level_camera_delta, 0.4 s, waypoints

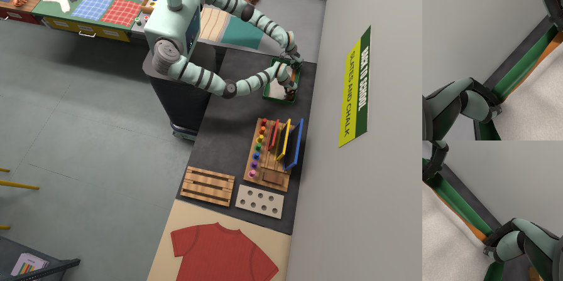R 385 1003 667, 0 100 0, 96 0 -28, 0, tips 13 34 103, 19 44 105, 4 45 104. L 445 1011 850, 0 100 -1, -96 0 28, 0, tips 13 -34 103, 18 -45 104, 4 -46 103. Base. Camera 1049, -6 93 36, 100 6 0

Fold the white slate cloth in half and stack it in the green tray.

R500501500499499499500t501510496i499492497m500498499 L496504501501500500500t501492497i499507497m500500500
